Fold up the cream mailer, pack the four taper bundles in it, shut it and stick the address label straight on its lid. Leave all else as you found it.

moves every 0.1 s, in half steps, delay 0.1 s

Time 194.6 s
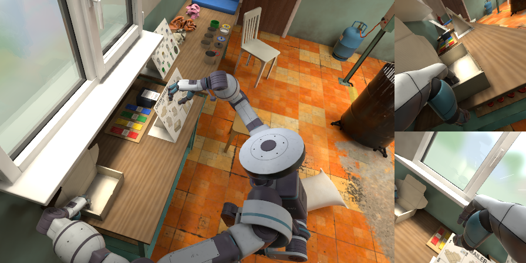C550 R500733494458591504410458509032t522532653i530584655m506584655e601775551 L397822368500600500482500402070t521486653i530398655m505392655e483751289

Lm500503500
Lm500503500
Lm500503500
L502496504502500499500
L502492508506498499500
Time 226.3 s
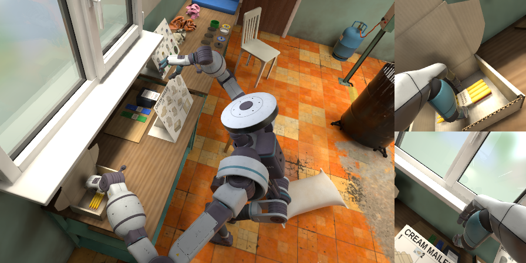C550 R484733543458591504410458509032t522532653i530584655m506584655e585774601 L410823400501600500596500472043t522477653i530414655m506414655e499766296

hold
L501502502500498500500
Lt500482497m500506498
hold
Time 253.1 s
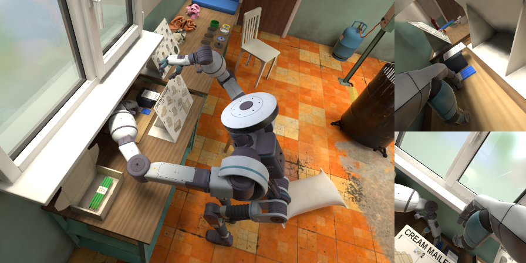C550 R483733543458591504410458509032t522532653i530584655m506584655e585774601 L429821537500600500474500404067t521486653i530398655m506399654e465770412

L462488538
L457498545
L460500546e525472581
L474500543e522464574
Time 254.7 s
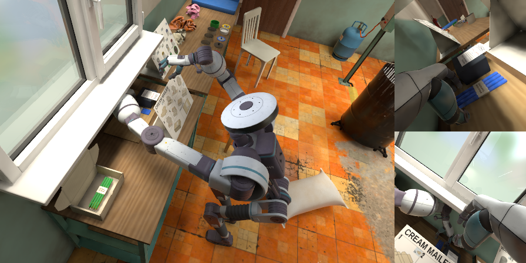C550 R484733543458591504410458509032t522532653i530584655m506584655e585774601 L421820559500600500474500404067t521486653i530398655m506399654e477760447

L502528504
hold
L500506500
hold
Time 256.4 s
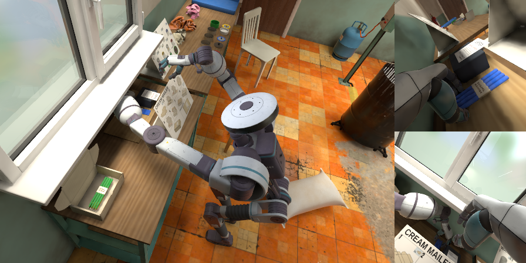C550 R484732543458591504410458509032t522532653i530584655m506584655e585774601 L421823560499600499474499403048t521483653i530414655m506415654e478762448

Lt500497500i500501500m500505500
Lm500505500
Lt501487499i500507498m500502499
Lt501477497i499514497m500504498
Lt502468494i499518495m500507497
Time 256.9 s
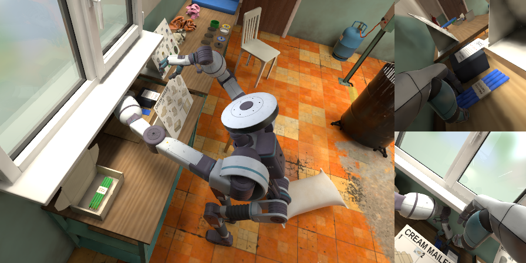C550 R484733543458591504410458509032t522532653i530584655m506584655e585774601 L421823560499600499474499403044t521482654i530417655m506419655e478762448

Li499516495m500507497
Lt503469494i500518495m500509497
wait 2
L497498493
L494488483
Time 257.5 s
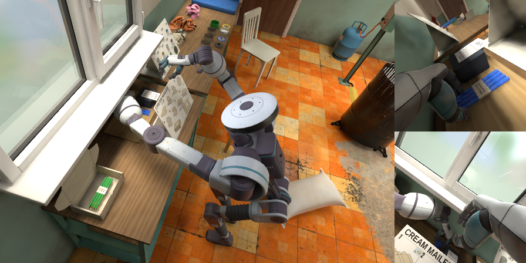C550 R484733543458591504410458509032t522532653i530584655m506584655e586774601 L421823560500600499474499403042t521481654i530418655m505419654e478762447

L489478468
L490470456
L489468450e460488430
L490470451e466486438
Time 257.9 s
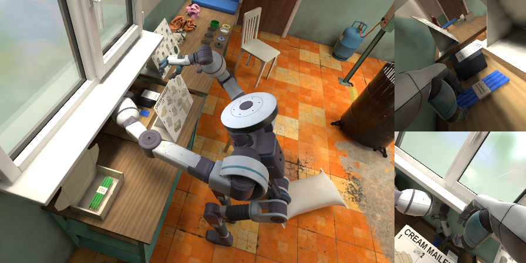C550 R484733543458591504410458509032t522532653i530584655m506584655e585774601 L420819553499600500474500403042t521480654i530417655m505419654e471761435

L493482470
hold
hold
L500500500
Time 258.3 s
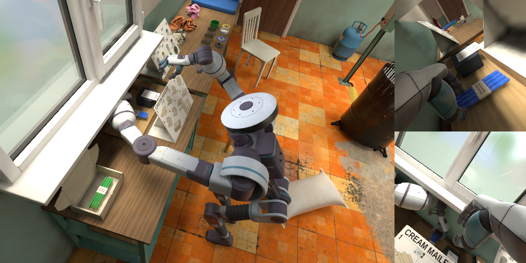C550 R484733543458591504410458509032t522532653i530584655m506584655e585774601 L419816548500600500474500403042t521480654i530417655m505419654e469760430

L498498492
L493498452505500497500
L488500413509500496500e463520385
L485500383514500496500e457526354
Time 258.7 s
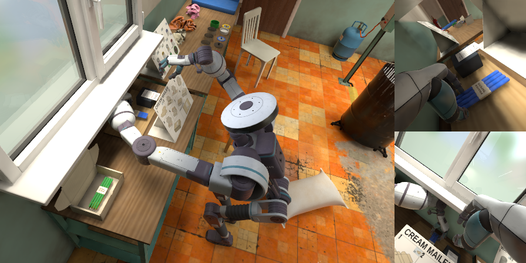C550 R484733544458591504410458509032t522532653i530584655m506584655e586774601 L418816543500600502474502404042t521480654i530417655m505419654e465762418

L493498382512500497500e469524355
L507498384507496497500e479520353
L523498390505492496500e486512358
L532496390503492496500e495506359
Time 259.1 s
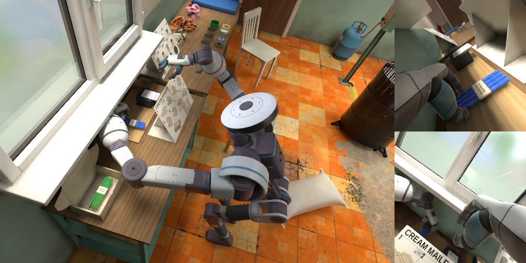C550 R483733543458591504410458509032t522532653i530584655m506584655e586774601 L419816520501600509476509403042t521480654i530417655m505419654e460765388

L534496389503492496500e502502364
L534496389501490497500
L532498390501488497500
L534492398501486497500
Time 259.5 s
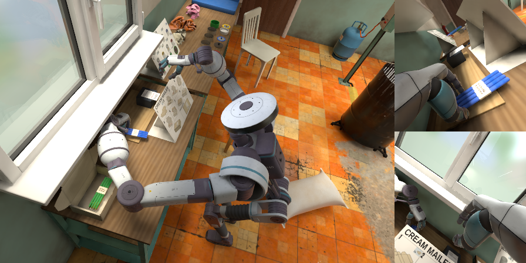C550 R484733543458591504410458509032t522532653i530584655m506584655e585774601 L426816498501599511483511402042t521480654i530417655m505419654e463765361

L533488407501480497500e525482389
L534482422498472496500
L532476432496466497500
L533474438495462498500
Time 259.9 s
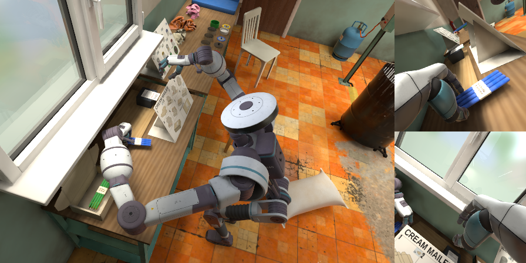C550 R484733543458591504410458509032t522532653i530584655m506584655e586774601 L433813480500599512499512401042t521480654i530417655m505419654e468760340

L532472441495460498500
L532472441496462497500
L531472439496462497500
L531472439495462498500
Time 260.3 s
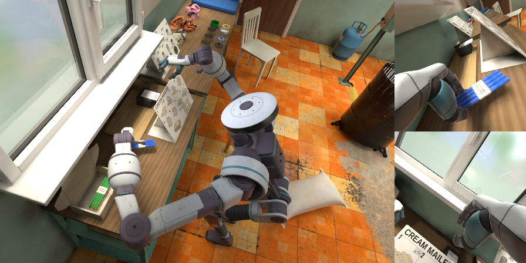C550 R484733543458591504410458509032t522532653i530584655m506584655e586774601 L440807468498600509527509404042t521480654i530417655m505419654e474754326

L528474438495460498500e529472449
L505482431495460498500e531478448
L477488423496462497500e533486449
L459494418496462495500e533492449
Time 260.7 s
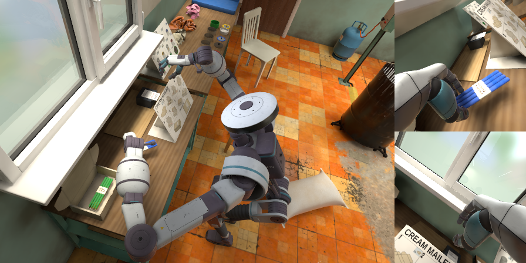C550 R484733543458591504410458509032t522532653i530584655m506584655e586774601 L443803454497600505552506415042t521480654i530417655m505419654e481750315

L454492416496462495500e533490453
L455494415496460495500e531492459
L454492416495460498500e531492459
L455494415494460496500e530494461
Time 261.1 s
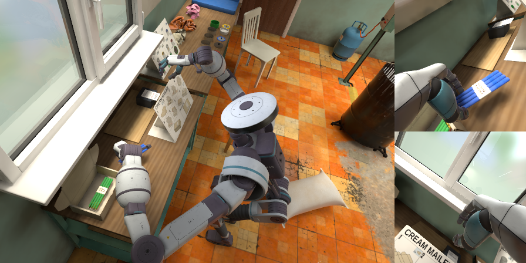C550 R484733543458591504410458509032t522532653i530584655m506584655e585774601 L434801437499600503574503433042t521480654i530417655m505419654e488748306

L454494416495462498500e528492467
L455498415496468497500e529494468
L453498414497476499500e534498464
L451498410497482499500e538498460
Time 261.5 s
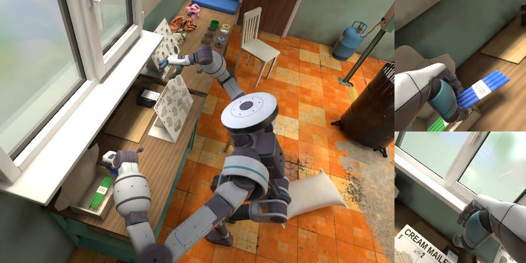C550 R484733543458591504410458509032t522532653i530584655m506584655e586774601 L426800419500600501588500453042t521480654i530417655m505419654e495747299

L452500408497486499500e540498459
L454502407500488500500e540500463
L453500410500488500500e537498467
L452504417499490503500
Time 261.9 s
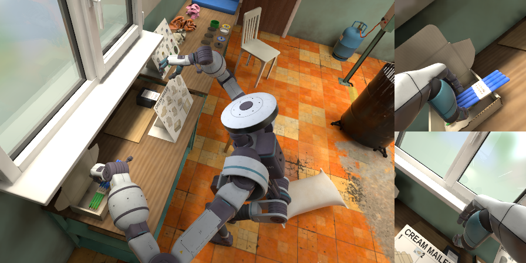C550 R484733543458591504410458509032t522532653i530584655m506584655e585774601 L416800400501600500592500462042t521480654i530417655m505419654e503747291

L454512431498492501500
L463530455
L474548477500498500500
L486560493
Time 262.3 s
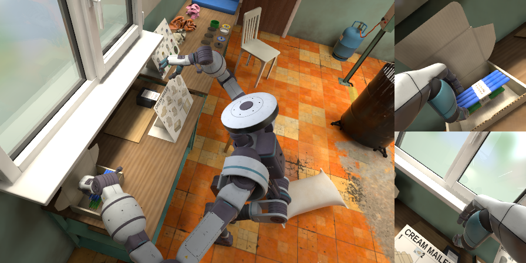C550 R484733543458591504410458509032t522532653i530584655m506584655e586774601 L408805387501600500594499466042t521480654i530417655m505419654e505749290

L495558498
L501546502
L503534501e500502500
hold
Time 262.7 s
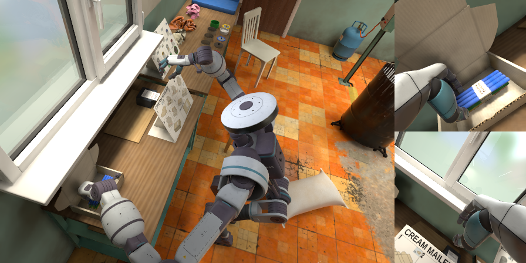C550 R484733543458591504410458509032t522532653i530584655m506584655e585774601 L407815387500600499594500466042t521480654i530417655m505419654e505751290

L500506500
hold
hold
hold
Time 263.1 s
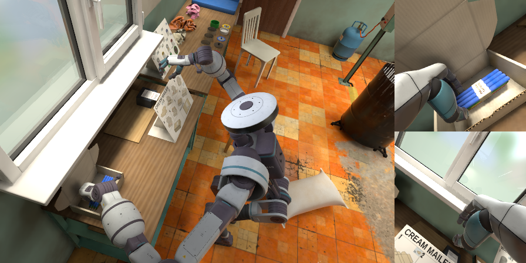C550 R484733543458591504410458509032t522532653i530584655m506584655e585774601 L407817387500600500594500466042t521480654i530417655m505419655e505751290

hold
hold
L501500502
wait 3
L502500499t501484498i499510498m501505499
Lt501500500i500501500m500501500
L504498498t500501500i500499500m500499500
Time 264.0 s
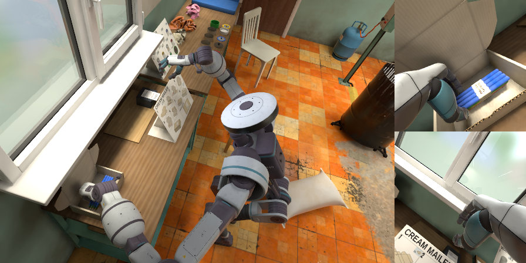C550 R484733543458591504410458509032t522532653i530584655m506584655e585774601 L407817387500600500594500466043t521481654i530417655m506418655e505751290

L504492500
L511462499t499500500i500499500m500499500
L521430501500498500500i500499500m500499500
L550428507500494500500t500504499i500495499m500494499
